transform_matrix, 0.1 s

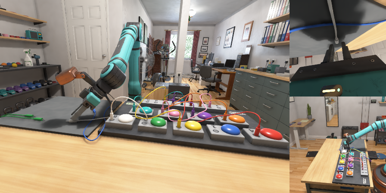R 736 55 40, 49 -53 -69, 73 68 0, 25. Base. Camera 1115 511 289, -89 -35 -29, -38 92 3
matrix: -0.472 0.734 0.489 0.736 0.510 0.680 -0.528 0.055 -0.719 0.000 -0.695 0.040; gripper: 0.025
base: 0.000 0.000 0.000

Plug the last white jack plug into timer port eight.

matrix: -0.470 0.738 0.484 0.737 0.512 0.675 -0.531 0.055 -0.719 -0.002 -0.695 0.026
